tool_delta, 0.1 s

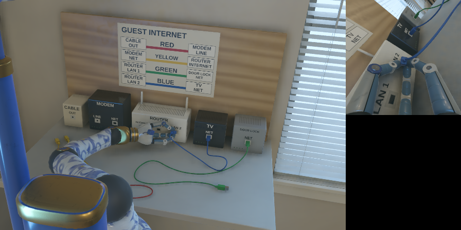R 29 798 1341, 95 9 31, -5 99 -11, 9, tips 0 -15 146, 13 4 146, 5 7 139. Base. Camera 848, 2 47 88, 100 -4 0

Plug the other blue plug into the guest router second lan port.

R492503505499500500512t500527483i467484475m513483484 B500500500
